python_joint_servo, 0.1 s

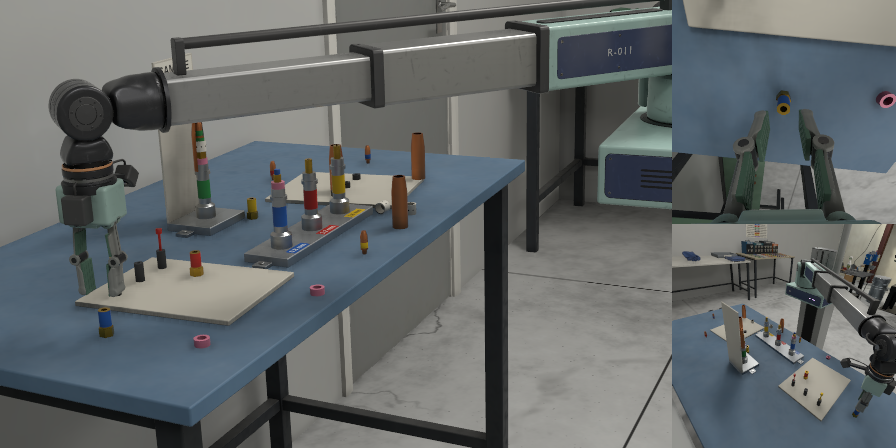R joints -49 90 236 263 0 -90 -50, 674 729 913, 0 0 -100, -99 -17 0, 30. Torso joints 651. Camera -205 1782 1388, 43 -85 -29, -90 -44 -5
arm.servo_j([-0.862, 1.570, 0.236, 0.263, 0.002, -1.568, -0.875])
arm.gripper.move(0.030)
torso.move(0.651)

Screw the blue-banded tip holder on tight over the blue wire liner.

arm.servo_j([-0.862, 1.562, 0.236, 0.263, 0.002, -1.560, -0.874])
